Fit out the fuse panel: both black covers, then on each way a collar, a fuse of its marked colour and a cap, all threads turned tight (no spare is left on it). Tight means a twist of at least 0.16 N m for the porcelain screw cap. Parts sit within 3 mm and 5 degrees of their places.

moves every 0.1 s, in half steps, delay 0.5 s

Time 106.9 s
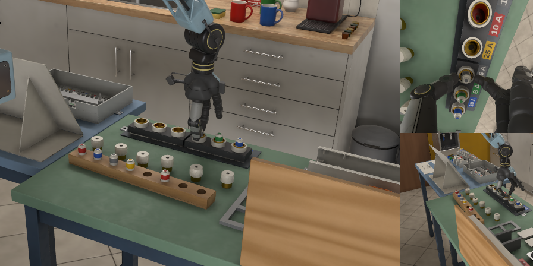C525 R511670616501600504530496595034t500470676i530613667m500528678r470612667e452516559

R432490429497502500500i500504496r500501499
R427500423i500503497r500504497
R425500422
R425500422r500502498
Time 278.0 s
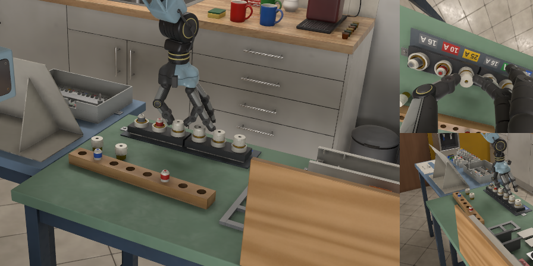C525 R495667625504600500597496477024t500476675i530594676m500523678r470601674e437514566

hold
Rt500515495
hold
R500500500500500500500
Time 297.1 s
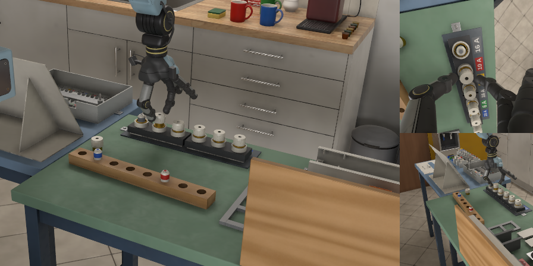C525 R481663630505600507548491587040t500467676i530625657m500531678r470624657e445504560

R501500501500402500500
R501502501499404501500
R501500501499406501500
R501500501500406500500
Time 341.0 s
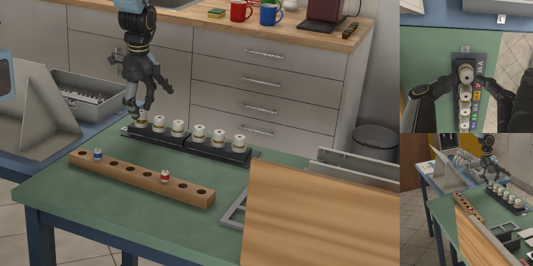C525 R468664637503600507528493596040t500467676i530623658m500531678r470625657e437506564

R500502500501402501500
R501500501500402500500
R501502501500402500500
R500504503500402500500
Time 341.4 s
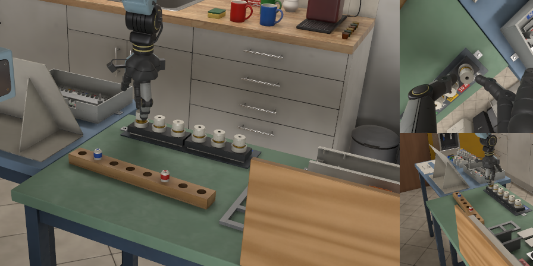C525 R468664637497600506456493589040t500467676i530623658m500531678r470625657e450508558

R501504501500402500500
R499504501499404501500
R499504501499406501500
R500506503500412500500t500502500m500497500
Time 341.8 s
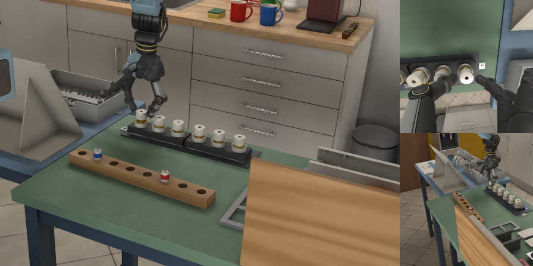C525 R468664637493600503408492537040t500467676i530623658m500531678r470625657e460514553

R499506501500420500500t500506500m500494500
R499504501500442500500t500509500m500491500
R499502501500472500500t500502500i500501499m500497499r500499501
Rt500505498i500498501m500491497r500496504
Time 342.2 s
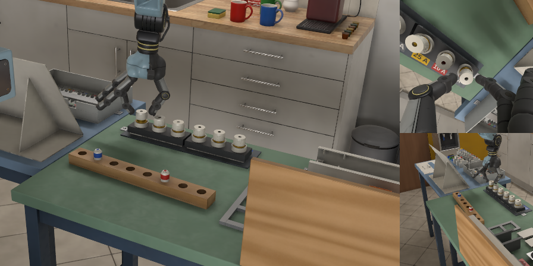C525 R468665637492600497406492468040t500467676i530623658m500531678r470625657e465521551

Rt500508497i500494505m500484494r500493506
R500500500500500500500t500510497i500492507m500483495r500492507
R500500500t500510497i500493505m500483495r500490507
Ri500494504r500493505
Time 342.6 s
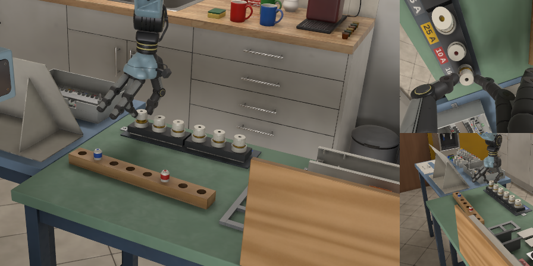C525 R468666638494600494427492432030t500473676i530623658m500526678r470625657e467525551

R500500500500512500500i500495503r500494504
R501500499500538500500i500493504r500492505
R501500499501564499500i500493504
R500500497501584499500i500492504r500494504
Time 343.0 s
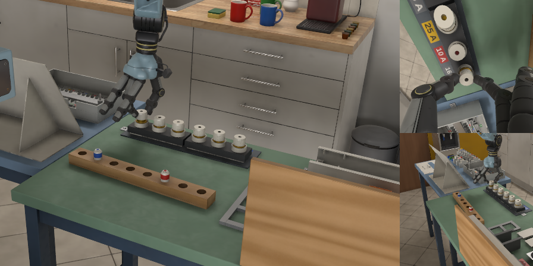C525 R468666637494600494427492432028t500473675i530613666m500524677r470615665e466525551

R501500496500592500500i500493504r500495503
R501502496501594501500i500494503
R501500496500594500500i500494503r500499500
R499500496500596500500i500497501r500499500
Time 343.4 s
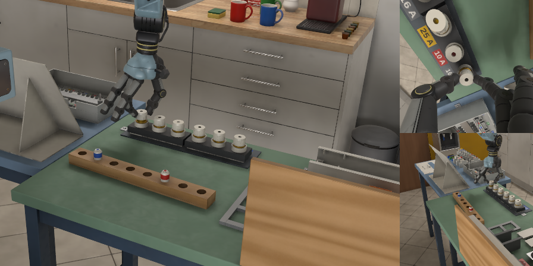C525 R468666637493600496413492452027t500473675i530605671m500524677r470606671e466523551

R499502496500598500500i500497501r500498500
R499500496500598500500r500497501
R497502494499598501500r500496502
R497500494499600501500r500495502
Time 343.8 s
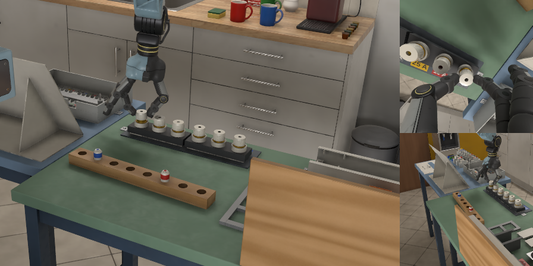C525 R468666637492600502404492526027t500473675i530597676m500524678r470601674e462517553

R496500496500600500500
R496502496499602499500
R497500497499602499500
R496500499499604501500
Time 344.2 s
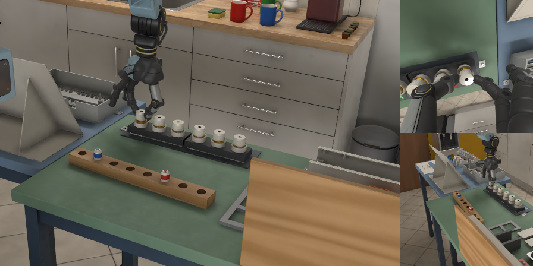C525 R468666637495600507438491578027t500473675i530595676m500524678r470598675e455511556

R496500499500604500500
R496500499500602500500
R496500499499602501500
R497502500499600501500
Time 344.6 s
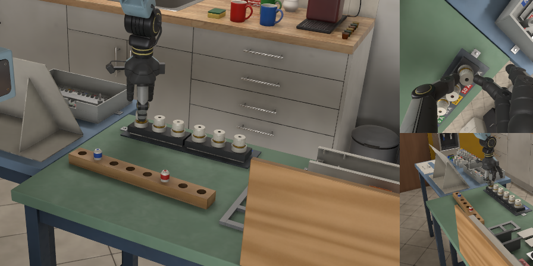C525 R468666637501600508516491598027t500474675i530595676m500525678r470594676e442507562

R497502500497598500500
R496500501499598499500
R497502503500598500500
R499502501500598500500
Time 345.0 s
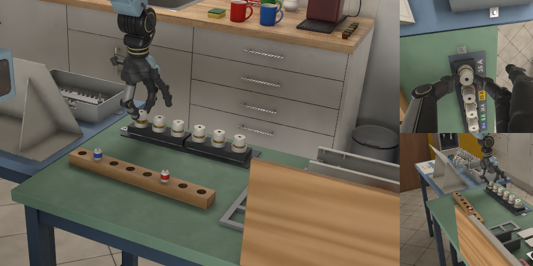C525 R467666637505600506573492568027t500474675i530595676m500525678r470594676e428507568

R499500501499596501500
R500500503499594501500
R500502503500594500500
R501502501500594500500e463538512
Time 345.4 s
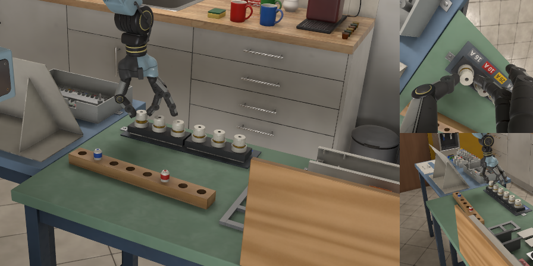C525 R467667637508600501600492502027t500474675i530595676m500524678r470594676e415512573

R501500501500594500500
R501502501500594500500
R503502500501594501500e477534506
R501502499501594501500e458550509
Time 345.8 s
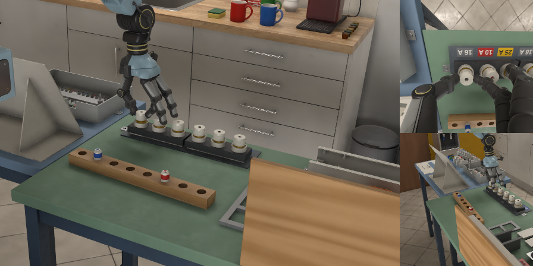C525 R467667637506600495578492438027t500474675i530595676m500524678r470594676e407519576

R501500499500590500500t500506498m500489496e453560511
R503502500500580500500t500502500m500498500
R501502499500564500500t500499500m500501500
R501500499501536501500e497506500
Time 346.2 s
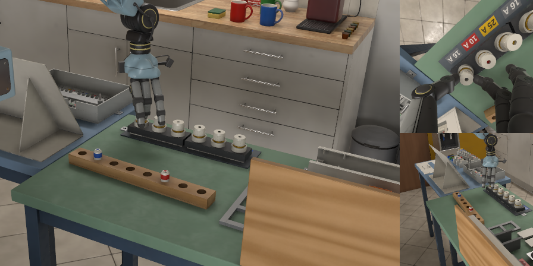C525 R468667637502600492520492402027t500474675i530595676m500524678r470594676e401526578

Rt500499500m500501500
Rt500499500
Rt500496500m500503500
Rm500503500
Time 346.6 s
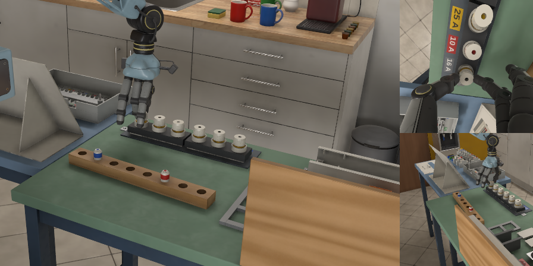C525 R468667637497600492463492408029t500473676i530595676m500525678r470594676e395534579

hold
Ri500514492m500502500r500514493
R501498499500480500500i500517491r500517491
R501494499499454499500i500517490r500521488
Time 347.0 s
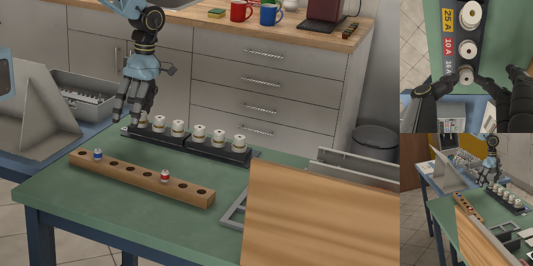C525 R468667637496600493458492410033t500471676i530595676m500527678r470594676e395535579

R500490500499428499500i500515490r500518488e517466497
R499488499500408500500t500499500i500513490r500513490e544432489
R499488499500400500500i500510492e561424486
R500492500500402500500i500506495r500504496e548440485
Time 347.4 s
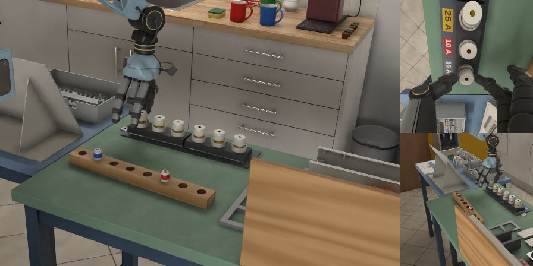C525 R468667637497600493467492406039t500468676i530608669m500530678r470607670e395535579

R496496501500406500500
R496500501500408500500
R499500499500406500500
R501498496500406500500
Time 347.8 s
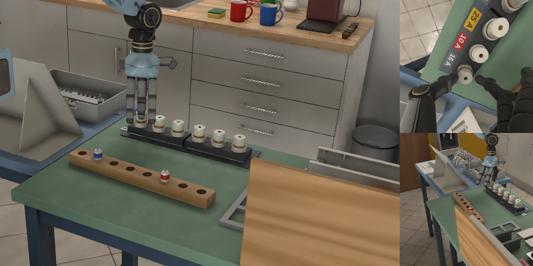C525 R468665637502600492532492406039t500467676i530622659m500530678r470623659e403524578

R500498497500404500500
R499500499500402500500
R500502497500402500500
R501498496500404500500
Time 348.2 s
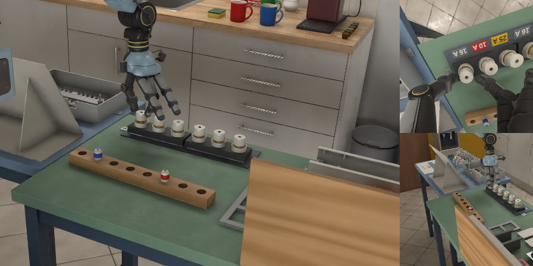C525 R467665637506600495580492441040t500467676i530625657m500530678r470624657e408516576

R501498496500404500500
R501498499500402500500
R501500499500400500500
R501502499501400501500
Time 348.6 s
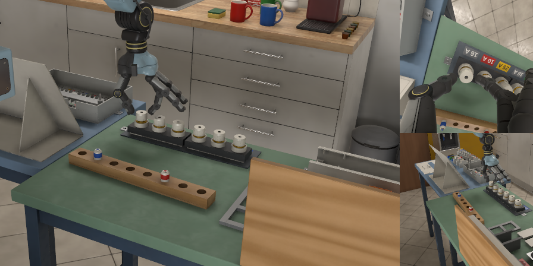C525 R467665637508600500599492508040t500467676i530625657m500530678r470624657e416510572

R501500499500398503500
R504500499499398501500
R504500499500400500500
R501500499500402500500
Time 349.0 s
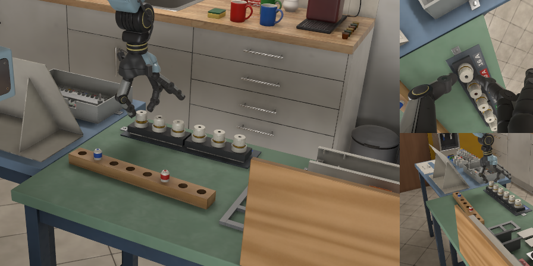C525 R467665637506600506562492578040t500467676i530625657m500530678r470624657e428506568

R501500499500402500500
R501500501500402503500
R501502501500402503500
R501502501500402500500
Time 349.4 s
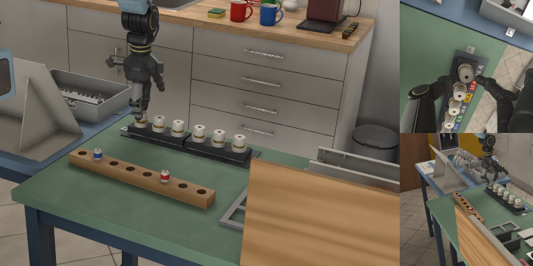C525 R468665637501600508502492600040t500467676i530625657m500530678r470624657e443506562

R501504501500402500500
R500506503500404500500
R503508503500406500500
R499508501500408500500t500502500m500498500
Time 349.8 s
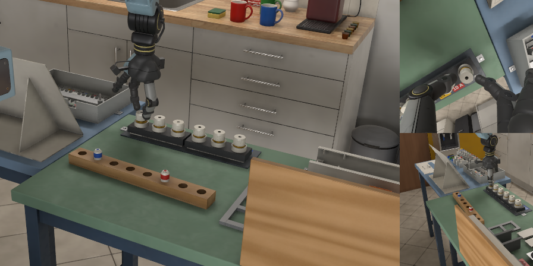C525 R468664637495600506436492576040t500467676i530625657m500530678r470624657e456511555

R499506501500418500500t500505500m500495500
R499506501500434500500t500508500
R501504501500462500500t500504500m500495500
Rt500504500m500499500
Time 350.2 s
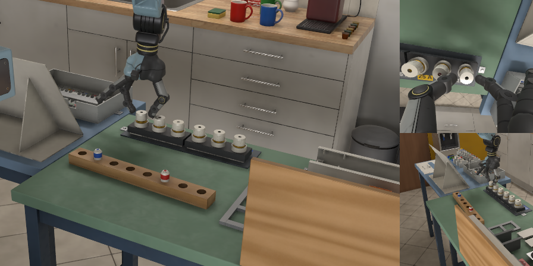C525 R468666637493600501401493515040t500467676i530625657m500530678r470624657e463518552

Rt500501500m500496499
Rt500505499i500495504m500489497r500496504
R500500500500508500500t500510497i500493506m500482494r500493506
R500500500500532500500t500515494i500493506m500475490r500493506
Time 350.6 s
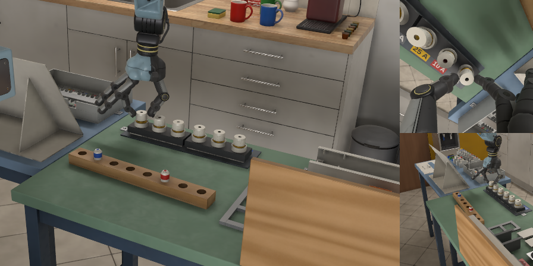C525 R468667637493600497406493468030t500473676i530625657m500527678r470624657e466523551

R500500497500558500500t500515494i500492506r500492506
R500500497500578500500t500516494i500492506m500475490r500492506
R500500497500588500500i500492506r500492506
R500500497500594500500i500492505r500492505
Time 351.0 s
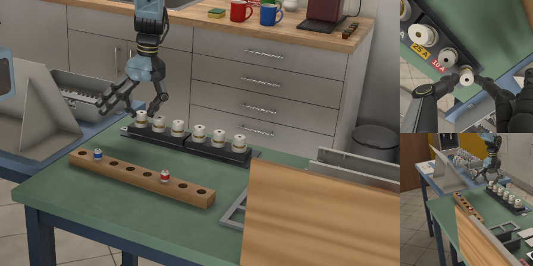C525 R468667637493600498405493470028t500474676i530621660m500525678r470622660e466523551

R500500497500596500500i500492505r500492505
R500500497500596500500i500492505r500492505
R500500497500596500500i500492505r500492505
R497498497500598500500
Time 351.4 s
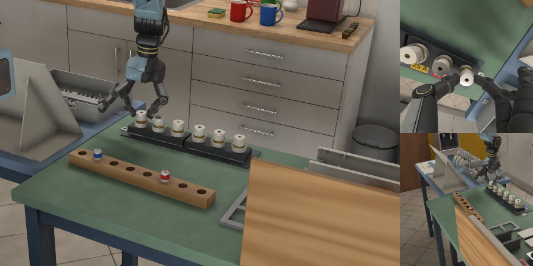C525 R468667637493600501403492521026t500475675i530612667m500524677r470612667e463518553

R497498497500598500500
R499500499500598500500
R499498499500600500500
R499498499499602499500
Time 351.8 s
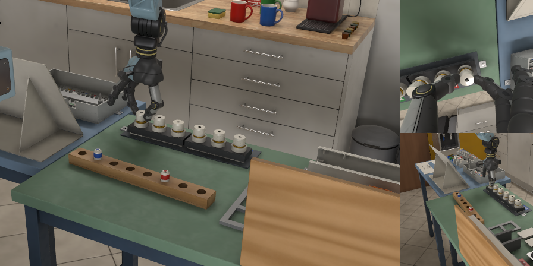C525 R468667637495600506439492579026t500475675i530602673m500525677r470603673e455512556

R499498499499602499500
R499498499500602500500
R499498499500602500500
R500498500499600501500
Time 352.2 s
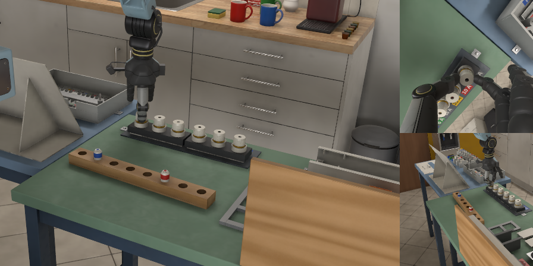C525 R468667637501600508517492598026t500475675i530599675m500525678r470599675e443508562

R499498501497598500500
R500498500499598499500
R500498500500598500500
R500498500500598500500
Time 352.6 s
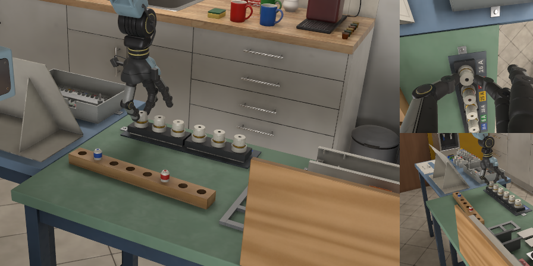C525 R467667637505600506573492568026t500475675i530599675m500524678r470599675e429508568

R500498500500598500500
R500498500500500500500
R500498500
hold
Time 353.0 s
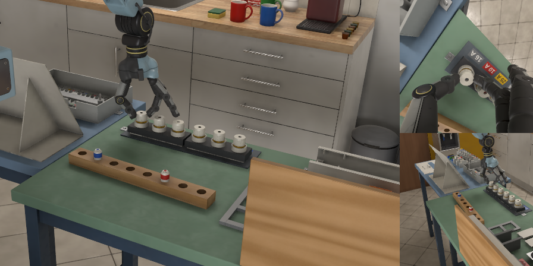C525 R467667637507600500600493502026t500475675i530599675m500524677r470599675e417513573

hold
hold
R501498499501500501500
R501498499501510501500
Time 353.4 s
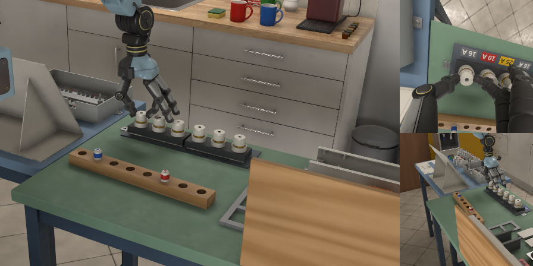C525 R467667637507600499598493483026t500475675i530599675m500524677r470597676e413514574

R501500499501522501500
R501500499501530501500
R501500499501530501500
R500500500499518501500
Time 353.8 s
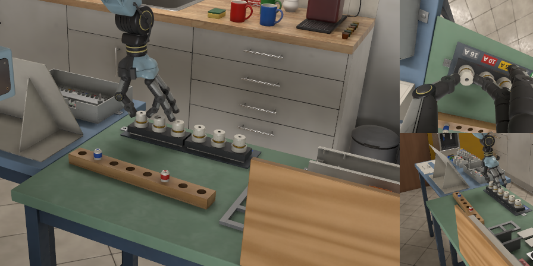C525 R467667637507600499598492484026t500475675i530599675m500524677r470597676e413514574

hold
R501498499500502500500
hold
hold
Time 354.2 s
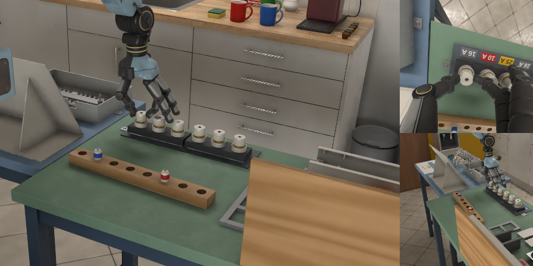C525 R467667637507600498593493465026t500475675i530599675m500524677r470599675e412515575

Rt500512496i500500499m500481493
Rt500504499i500500499m500493498
Rt500499500i500501500m500501500
R501500499500496500500i500501500
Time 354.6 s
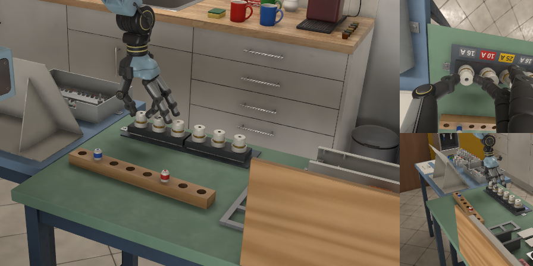C525 R467667637507600498593493464026t500475675i530599675m500524677r470599675e411516575

R500496497500474500500m500501500
R500492494500448500500t500500499m500501500
R500488494500424500500t500498500m500503500
R501488496500408500500t500496500m500504500
R501490499500402500500m500503500
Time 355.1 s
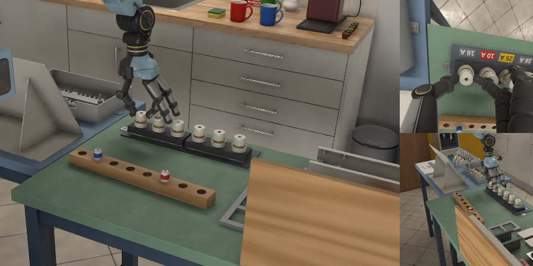C525 R468667637507600498593493465029t500472676i530600675m500525678r470599675e412516575

R501494499500400500500i500512493m500502500r500513492
R501500499501400501500t500498500i500519488m500502500r500519488
R501506499501400501500i500519487r500519487
R501510499499400501500i500514489r500512491
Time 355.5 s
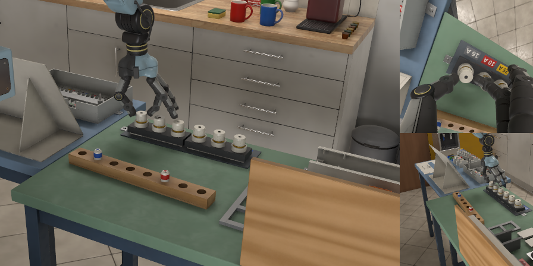C525 R468665636507600501599493515033t500471675i530599675m500527678r470599675e418510572

R501514499499400501500i500505495r500506495
R503514500499404501500t500502500i500507494m500498500r500507494
R503514500499416501500t500506500m500494500
R501508501499438501500t500509500m500491500
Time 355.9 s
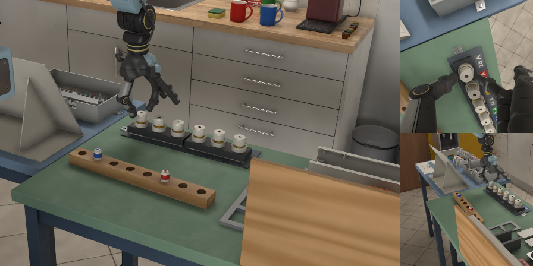C525 R468665636504600506563492577039t500468676i530616665m500530678r470616665e431506567

R500504500500470500500t500502500m500496499
R499502499500492500500t500505498i500498502m500489496r500497502
Rt500510496i500494505m500480492r500494505
Rt500514494i500490508m500475490r500492506
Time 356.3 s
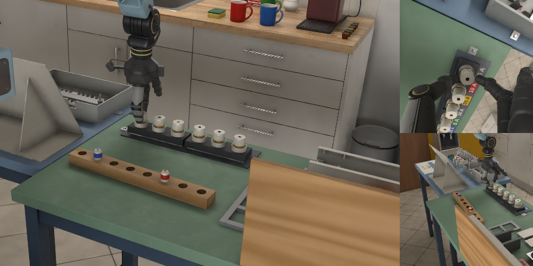C525 R468668637499600506493494600034t500471676i530623659m500528678r470624658e444510562

R500500497500508500500t500515495m500474491r500492506
R500500497500524500500i500492506m500474491r500492506
R497500497499538501500i500492505r500492505
R497500497499546501500i500492505m500474490r500492505
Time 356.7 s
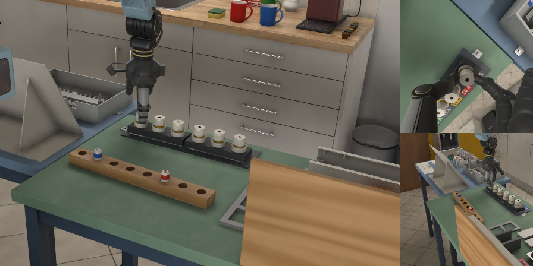C525 R468668637498600506485494599027t500474675i530620661m500525677r470620661e447511561

R499500499500546500500i500492505r500492505
R499500499499544499500i500492505r500492505
R499500499499538499500i500492504r500492505
R499500499500528500500r500492504
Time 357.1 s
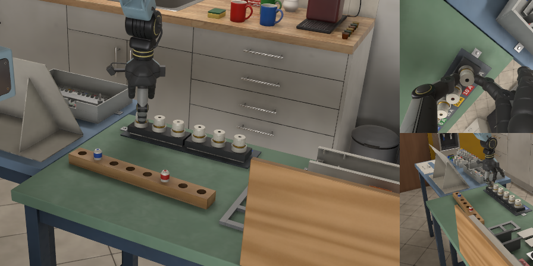C525 R468668637499600506499494600027t500475675i530611668m500525677r470612667e445510562

R500500500500498500500i500496502
Ri500495502
Rr500497501
hold
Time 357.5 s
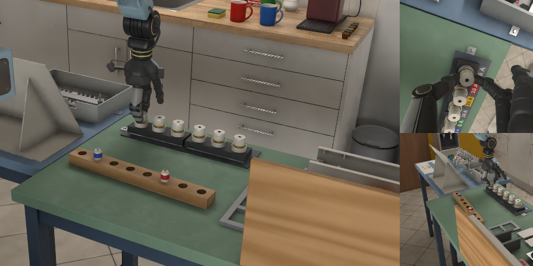C525 R468668637501600505527495596027t500475675i530601673m500525677r470602673e439510564

hold
R497500500500502500500t500513495m500476491
R497496500t500506498m500489497
R497484500t500499500m500500501
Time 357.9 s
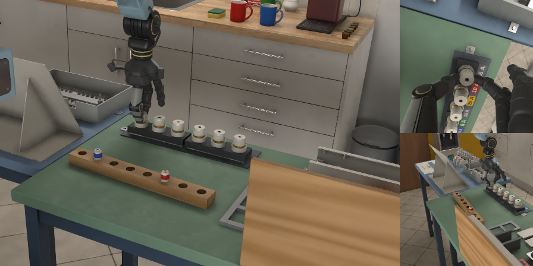C525 R468668637501600505526495596027t500475675i530595676m500525677r470596676e440510564

R497464500m500501500
R500434500t500499500
R500414500t500499500m500501499r500501500
R501410499t500494500i500514493m500505500r500514493
R499416499t500490501i500520489m500509501r500517491
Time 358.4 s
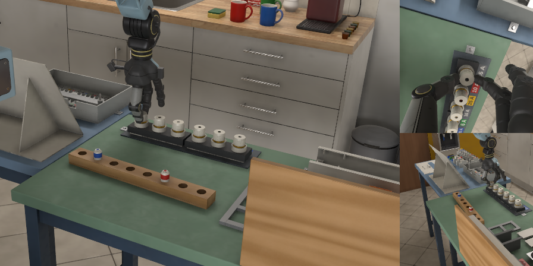C525 R468668637501600505527495596029t500474675i530594676m500527678r470594676e439509564

R500434500t500487501i500522486m500511501r500520487
R500456500t500487501i500516489m500512500r500516489
R501478501t500487500i500511491m500512500r500513490
R501488501i500507494m500508500
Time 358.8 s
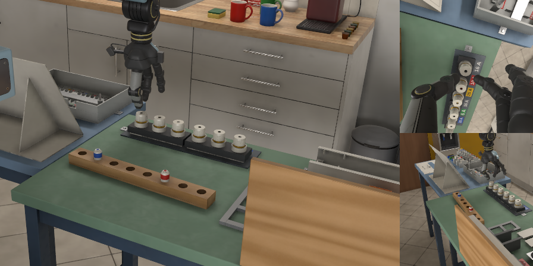C525 R468652637501600506527494596032t500472675i530597675m500528677r470598675e438497561

Rt500494500r500504496
R500498500
hold
hold
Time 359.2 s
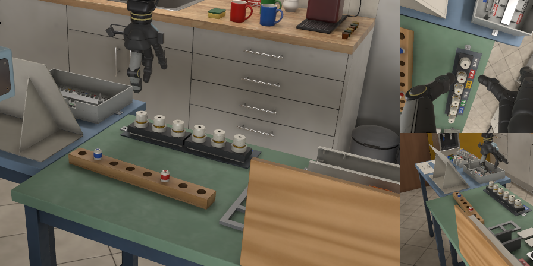C525 R468642637501600506527494596059t500458676i530621660m500541678r470620661e437489558

hold
hold
hold
hold
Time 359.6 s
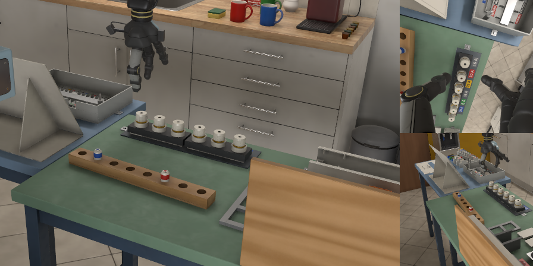C525 R468641637501600505527495596069t500453676i530624657m500545678r470624657e437489558

hold
hold
hold
hold
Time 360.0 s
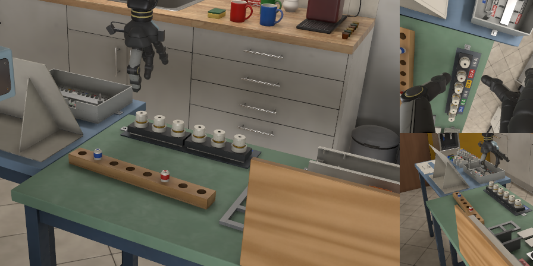C525 R468641637501600505527495596069t500453676i530624657m500545678r470624657e437489558

hold
hold
hold
hold
